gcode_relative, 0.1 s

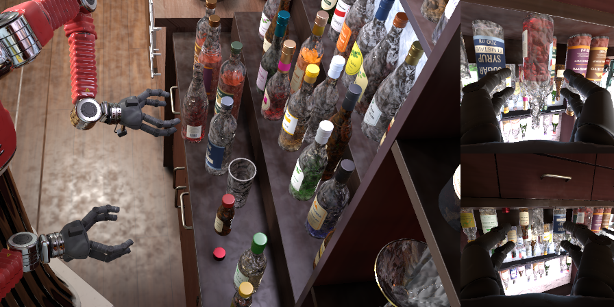R 356 203 921, 45 87 -23, -89 46 0, 85, tips 18 -50 147, 18 50 147, -18 50 147, -18 -50 147. L 223 542 987, 51 82 -26, -85 53 0, 85, tips 18 50 147, 18 -51 146, -18 -51 146, -18 51 146. Camera 886 -251 2188, -29 53 -80, 79 60 11

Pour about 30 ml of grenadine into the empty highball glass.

T1 G91 G1 X0.0 Y0.0 Z0.0 A0.0 B0.0 C0.0 S84.9
T2 G91 G1 X7.5 Y10.4 Z-2.9 A0.0 B0.0 C0.0 S84.2
T2 M100 (index) 0.0 1.3 0.0
T2 M100 (middle) 0.0 1.3 0.0
